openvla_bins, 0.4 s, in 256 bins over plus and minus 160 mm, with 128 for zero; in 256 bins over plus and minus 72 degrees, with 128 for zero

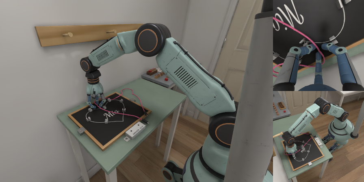R -231 83 769, -2 87 50, -96 -16 24, 20, tips 0 -17 147, 16 9 147, -16 9 147. Base. Camera 1271, 3 -87 -50

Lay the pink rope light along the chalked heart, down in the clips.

129 124 127 128 128 128 10 128 133 128 124 126 128 132 126 128 128 128 128
